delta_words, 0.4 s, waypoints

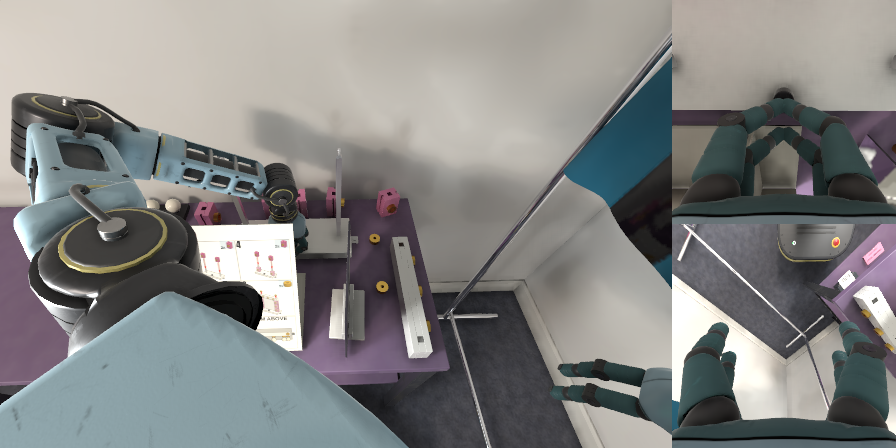R 351 430 27, 0 100 0, -72 0 69, 112, tips 19 -66 131, 19 66 131, -19 66 131, -19 -66 131. L -112 617 408, 0 100 1, 100 0 3, 0, tips 19 3 129, 19 -5 130, -19 -5 130, -19 4 130. Base. Head 44 52. Camera 1416, 0 79 62, 100 0 0

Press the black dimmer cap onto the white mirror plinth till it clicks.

R right 0 tipaway 0 L down 17 near 1 tipnear 1t500468474i500544455m500543455r500457455 B500500500 E499500
